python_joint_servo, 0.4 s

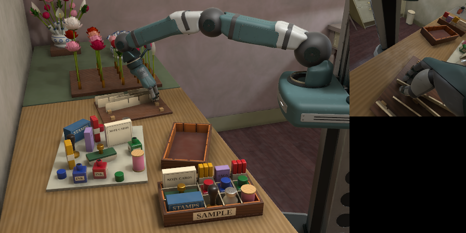R joints 13 72 40 94 -130, 623 -168 40, -10 -45 -89, -56 76 -32, 16, tips 15 31 125, 21 62 125, 4 63 125. Torso joints 618. Base. Camera 348 1249 637, 12 -89 -44, -99 -12 -2
arm.servo_j([0.230, 1.255, 0.692, 1.641, -2.267])
arm.gripper.move(0.016)
arm.move_thumb(0.015, 0.031, 0.125)
arm.move_index(0.021, 0.062, 0.125)
arm.move_middle(0.004, 0.063, 0.125)
torso.move(0.618)
base.move(0.000, 0.000, 0.000)

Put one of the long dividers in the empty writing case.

arm.servo_j([0.231, 1.254, 0.693, 1.640, -2.269])
arm.gripper.move(0.005)
arm.move_thumb(0.015, 0.038, 0.125)
arm.move_index(0.021, 0.058, 0.125)
arm.move_middle(0.004, 0.058, 0.125)
